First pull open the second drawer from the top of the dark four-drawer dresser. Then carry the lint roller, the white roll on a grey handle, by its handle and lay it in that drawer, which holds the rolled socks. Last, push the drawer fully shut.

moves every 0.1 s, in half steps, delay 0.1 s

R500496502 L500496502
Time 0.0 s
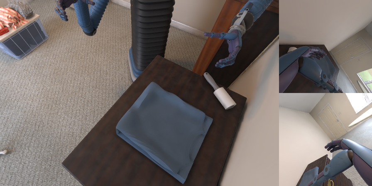C560 R441591412564509424424498435116t515473639i523611642m506611642r489611637e403694526 L584604366405501470471476593116t515527639i523389642m506389642r489389637e700574498

R502508498496498503500t500503501i500496500m500496500r500496500
R505528491493496507500t500506502i500493500m500493500r500493500
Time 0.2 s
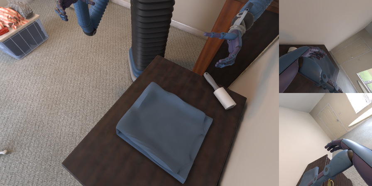C560 R441591412564509424424498435116t515473639i523611642m506611642r489611637e403694526 L584604366405501470471476593116t515527639i523389642m506389642r489389637e700574498

R506550483490494514500t500509502i500490500m500490500r500490500
R508566474487492518500t500510501i500490500m500489500r500489500
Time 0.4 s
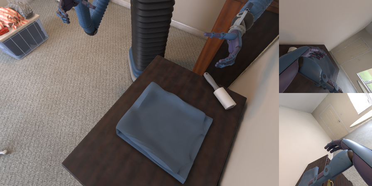C560 R442597410566509425426491434110t515479641i523604642m506604642r489605637e405696532 L584604366405501470471476593116t515527639i523389642m506389642r489389637e700574498

R510584470483490521500t500509503i500489500m500489500r500489500e512518579
R511594466481490521500t500509501i500489500m500489500r500489500e500508581
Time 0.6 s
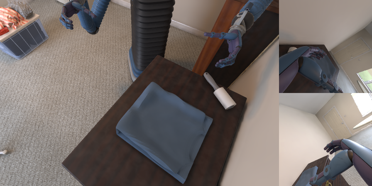C560 R443603408567510427428484432100t515484641i523599642m506599642r490599637e406697536 L584604366405501470471476593116t515527639i523389642m506389642r489389637e700574498

R511598464479490523500t500512501i500489500m500489500r500489500
R512600462479488523500t500513500i500489500m500489500r500489500
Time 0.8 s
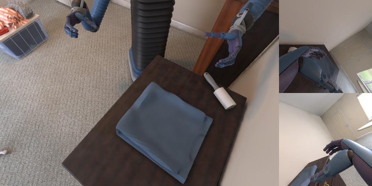C560 R444616403570511429434471431083t515492643i523590642m506590642r490590637e405698548 L584604366405501470471476593116t515527639i523389642m506389642r489389637e700574498

R512600462479488523500t500505499i500489500m500489500r500489500
R512598462480488525500t500504500i500489500m500489500r500489500
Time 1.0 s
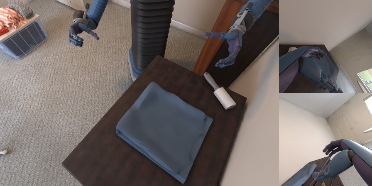C560 R446627399572512431440460430071t515497645i523583642m506583642r490583637e400695553 L584604366405501470471476593116t515527639i523389642m506389642r489389637e700574498

R511600464480488525500t500503498i500490500m500489500r500490500
R511598464479488523500t500507499i500495500m500495500r500495500
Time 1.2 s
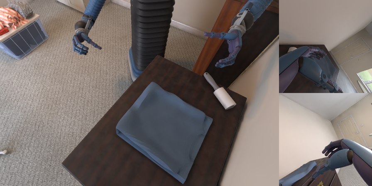C560 R447638394574514434448449431063t515498643i523576642m506576642r490577637e392689555 L584604366405501470471476593116t515527639i523389642m506389642r489389637e700574498

R512598462479488523500t500506501i500496500m500496500r500497500
R514598461480488525500t500507501m500499500
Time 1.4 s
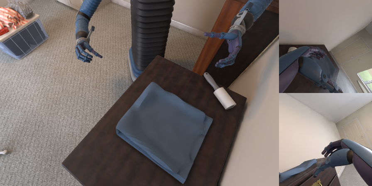C560 R448646391575515435453442433058t515500643i523574642m506574642r490575637e388685555 L584604366405501470471476593116t515527639i523389642m506389642r489389637e700574498

R513598464480488525500t500504500
R513596464480488525500t500504500r500499500e466460438
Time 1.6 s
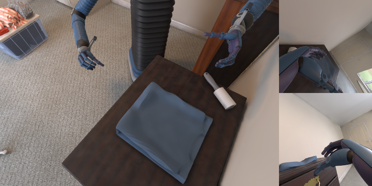C560 R450660386576517438464431437052t515505644i523572642m506573642r490574637e378676548 L583604366405501470471476593116t515527639i523389642m506389642r489389637e700574498

R514594461482488525500t500505500e482472432 L503496504
R514596461482488525500t500503501i500498500m500499500e493482428
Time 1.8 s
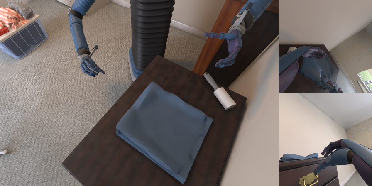C560 R451668383577519439471425440050t515507644i523572642m506573642r490573637e377674544 L583604366405501470471476593116t515527639i523389642m506389642r489389637e700574498

R515596463480488527500t500507501i500496499m500497499
R515596463480488527500t499500500i500501500m500500499
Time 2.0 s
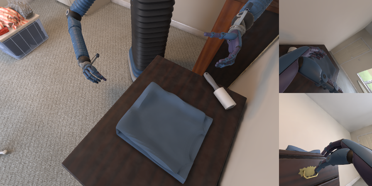C560 R453682378578523441484417446045t515510644i523570642m506572642r490573637e376672534 L584604366405501470471476593116t515527639i523389642m506389642r489389637e700574498

R514594461482488525500i500502500m500501500
R515596463482488525500
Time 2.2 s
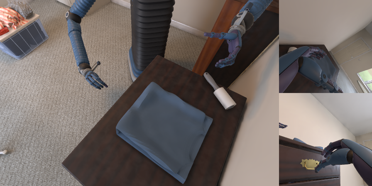C560 R454693374578526443494412452046t515511644i523572642m506572641r490573637e378673526 L584604366405501470471476593116t515527639i523389642m506389642r489389637e700574498

R515596463482488527500t500499500
R515596463480488527500
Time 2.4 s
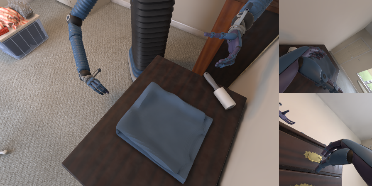C560 R455701371578528444501410457047t515510644i523572642m506572642r490573637e380673522 L584604366405501470471476593116t515527639i523389642m506389642r489389637e700574498

R515592463482488525500
R515588465483490525500
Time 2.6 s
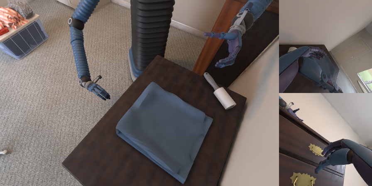C560 R457712367578531445512407464047t515510644i523572642m506573642r490573637e385675514 L584604366405501470471476593116t515527639i523389642m506389642r489389637e700574498

R514576470485490522500
R510564474487492518500
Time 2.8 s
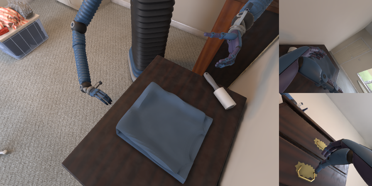C560 R458724362577535446523407472047t515510644i523572642m506573642r490573637e393678504 L584604366405501470471476593116t515527639i523389642m506389642r489389637e700574498

R507546481490494514500
R506532489494496511500
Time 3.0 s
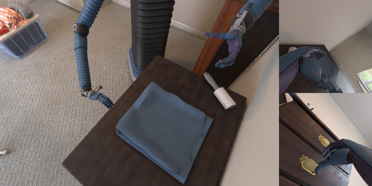C560 R459729360577536446527407476047t515510644i523572642m506573642r490573637e396678501 L584604366405501470471476593116t515527639i523389642m506389642r489389637e700574498

R503514493497498507500
R502504500
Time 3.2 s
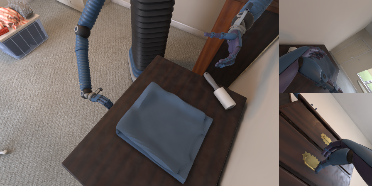C560 R459732359576537447530407479047t515510644i523572642m506573642r490573637e399679497 L584604366405501470471476593116t515527639i523389642m506389642r489389637e700574498

hold
hold
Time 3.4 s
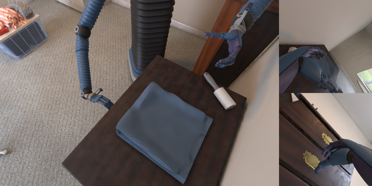C560 R459733359576537447531407479047t515510644i523572642m506573642r490573637e400679496 L584604366405501470471476593116t515527639i523389642m506389642r489389637e700574498

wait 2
R500494502
R500492502
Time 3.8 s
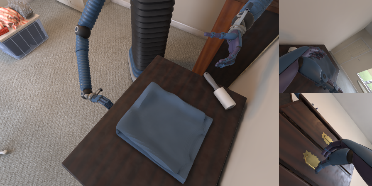C560 R459732359576538447531407478047t515510644i523572642m506573642r490573637e400679497 L584604366405501470471476593116t515527639i523389642m506389642r489389637e700574498

R500492502
hold
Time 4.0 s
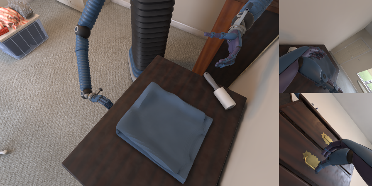C560 R459732359576538447531407478047t515510644i523572642m506573642r490573637e399679497 L584604366405501470471476593116t515527639i523389642m506389642r489389637e700574498

hold
R517504491t500501500i500498500m500499500r500498500
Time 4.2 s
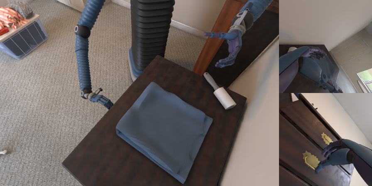C560 R459732359576538447531407478047t515510644i523572642m506573642r490573637e399679497 L584604366405501470471476593116t515527639i523389642m506389642r489389637e700574498

R534514481t500504500i500495500m500495500r500495500
R548522471r500495500
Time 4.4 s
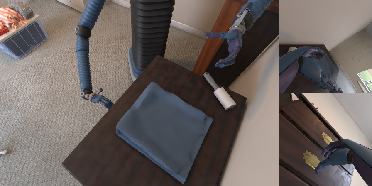C560 R463734357576537447531407479045t515511644i523570642m506571642r490571637e403680494 L584604366405501470471476593116t515527639i523389642m506389642r489389637e700574498

R553526466t500504500i500495500m500495500r500495500
R553522466t500505500i500495500m500495500r500495500
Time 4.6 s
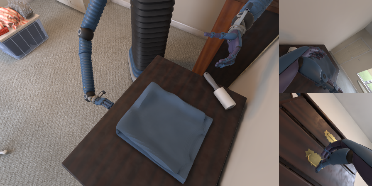C560 R467736354576537447531407479039t515513644i523568642m506568642r490568637e406681492 L584604366405501470471476593116t515527639i523389642m506389642r489389637e700574498

R546518471t500505500i500495500m500495500r500495500
R537514476t500505500i500495500m500495500r500495500
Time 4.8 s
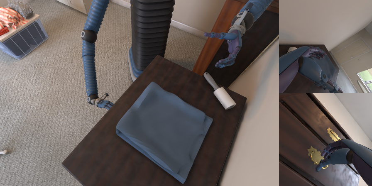C560 R472739351576537447530407479033t515516644i523564642m506565642r490565637e412682487 L584604366404501470471476593116t515527639i523389642m506389642r489389637e700574498

R530510481t500505500i500495500m500495500r500495500
R520506487t500505500i500495500m500495500r500495500
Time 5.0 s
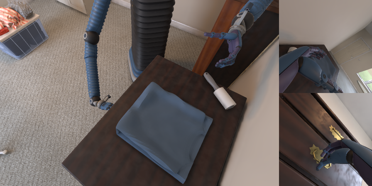C560 R476741348576537447531407478027t515520644i523561642m506562642r490562637e418683484 L584604366405501470471476593116t515527639i523389642m506389642r489389637e700574498

R515502492t500505500i500495500m500495500r500495500 L498496502
R510502497t500505500i500495500m500495500r500495500
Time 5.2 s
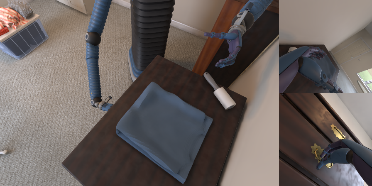C560 R478742346576537447531407479019t515523644i523557642m506558642r490558637e421683481 L584604366405501470471476593116t515527639i523389642m506389642r489389637e700574498

R506500497t500505500i500495500m500495500r500495500
Rt500505500i500495500m500495500r500495500
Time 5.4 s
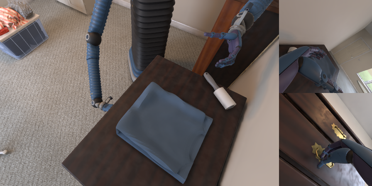C560 R479743346576537447531407478015t515525644i523555642m506556642r490556637e422683480 L584604366405501470471476593116t515527639i523389642m506389642r489389637e700574498

Rt500501500i500495500m500495500r500495500
Rt500499500i500495500m500495500r500495500
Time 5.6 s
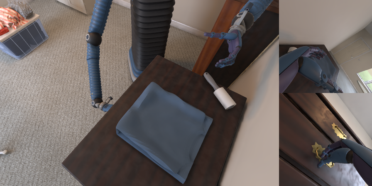C560 R479743346576538447531407478010t515527644i523552642m506553642r490553638e423683480 L584604366405501470471476593116t515527639i523389642m506389642r489389637e700574498

R502494502i500495500m500495500r500495500
Ri500495500m500495500r500495500
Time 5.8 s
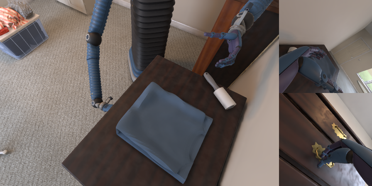C560 R479743346576538447531407478008t515526644i523549642m506550642r490550638e423683480 L584604366405501470471476593116t515527639i523389642m506389642r489389637e700574498

Rt500507500i499497498m500499499r500495500
Rt501522498i498492495m500497497r500497498
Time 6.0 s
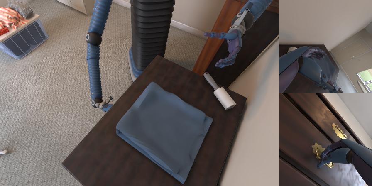C560 R479742346576538447531407478005t515526644i523546642m506546642r489547638e422683480 L584604366405501470471476593116t515527639i523389642m506389642r489389637e700574498

Rt502536495i496487491m500494495r500494497
Rt503538494i496485492r501493496
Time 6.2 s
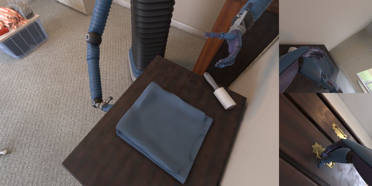C560 R479743346576538447531407478002t514529644i523546641m506546641r489548638e423683480 L584604366405501470471476593116t515527639i523389642m506389642r489389637e700574498

Rt503537493i496482491m499491496
Rr501492496
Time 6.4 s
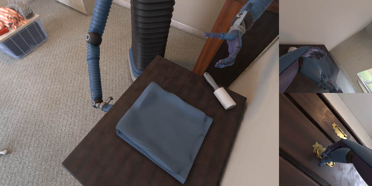C560 R479743346576538447531407478000t514532644i521546641m506545640r489548638e423683480 L584604366405501470471476593116t515527639i523389642m506389642r489389637e700574498

hold
Ri499482490 L503496504
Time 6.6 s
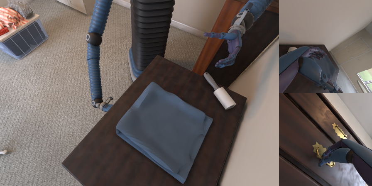C560 R479743346576538447531407479000t513532644i519545641m505544640r490547638e423683480 L584604366405501470471476593116t515527639i523389642m506389642r489389637e700574498

hold
R498490500
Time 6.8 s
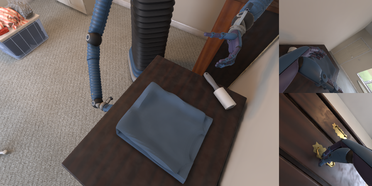C560 R479743346576538447531407479000t513532644i521545641m505544640r489547638e423683480 L584604366405501470471476593116t515527639i523389642m506389642r489389637e700574498

R489490508t504536494i496484492m500494497
R478490515
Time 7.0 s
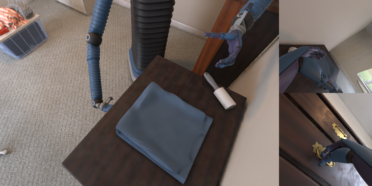C560 R479743346576537447531407479000t514532644i525545642m505544641r489547638e423683480 L584604366405501470471476593116t515527639i523389642m506389642r489389637e700574498

R462490528
R445490541
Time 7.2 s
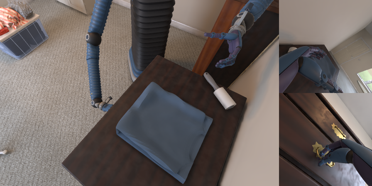C560 R477743347576537447531407478000t514533645i528544642m505543641r489547638e422683481 L584604366405501470471476593116t515527639i523389642m506389642r489389637e700574498

R427490551t504535492i490483490m500494496r501492496
R416490559
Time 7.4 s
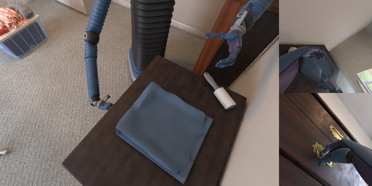C560 R470743352576538447531407478000t514533645i527545642m505544641r490547638e414683487 L584604366405501470471476593116t515527639i523389642m506389642r489389637e700574498

R409490564
R405490565
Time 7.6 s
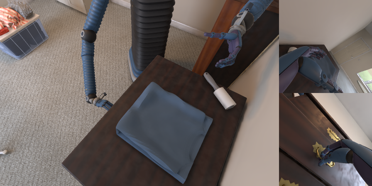C560 R461743359576538447531407478000t514533645i524545642m506544641r490548639e408682493 L584604366405501470471476593116t515527639i523389642m506389642r489389637e700574498

R405490567t505534493i494481489r500491495
R405490567
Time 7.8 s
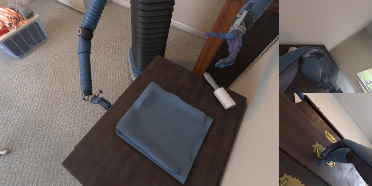C560 R452743365576538447531407478000t514533644i523545642m506544641r490548639e401681498 L584604366405501470471476593116t515527639i523389642m506389642r489389637e700574498

R405488565
R405488565
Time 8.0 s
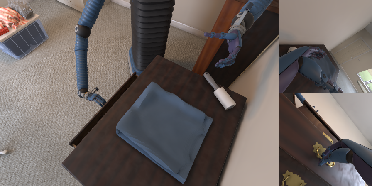C560 R443743371576538447531407478000t514533644i520545642m506544641r489547639e396680503 L584604366405501470471476593116t515527639i523389642m506389642r489389637e700574498

R405488565
R405490565
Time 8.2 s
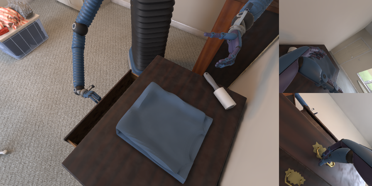C560 R436743376576538447531407479000t514533644i520545642m506544641r489547639e393679506 L584604366405501470471476593116t515527639i523389642m506389642r489389637e700574498

R412488560
R423488552
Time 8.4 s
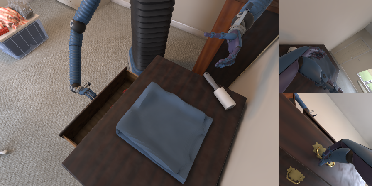C560 R426743384576538447531407479000t514533644i520545642m506544641r489547639e386676512 L584604366405501470471476593116t515527639i523389642m506389642r489389637e700574498

R436488544
R447488536
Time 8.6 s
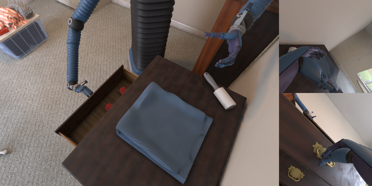C560 R421743387576537447531407479000t514533644i520545642m506544641r489547639e385675514 L584604366405501470471476593116t515527639i523389642m506389642r489389637e700574498

R459488526
R470488519
